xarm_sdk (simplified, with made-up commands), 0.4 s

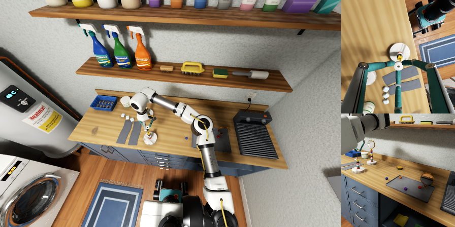R 505 207 209, 0 0 -100, -64 77 0, 21, tips 0 -16 199, 15 9 199, -15 9 199. Camera 108 4 966, 58 4 -82, 7 -100 0
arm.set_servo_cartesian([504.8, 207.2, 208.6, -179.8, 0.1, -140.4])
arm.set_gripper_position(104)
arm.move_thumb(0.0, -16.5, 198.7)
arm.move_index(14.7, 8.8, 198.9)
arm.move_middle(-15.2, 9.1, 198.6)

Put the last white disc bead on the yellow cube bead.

arm.set_servo_cartesian([499.3, 212.9, 196.8, -180.1, -0.1, -140.9])
arm.set_gripper_position(31)
arm.move_thumb(0.0, -7.6, 196.2)
arm.move_index(0.9, 2.4, 193.9)
arm.move_middle(-0.5, 1.6, 192.9)
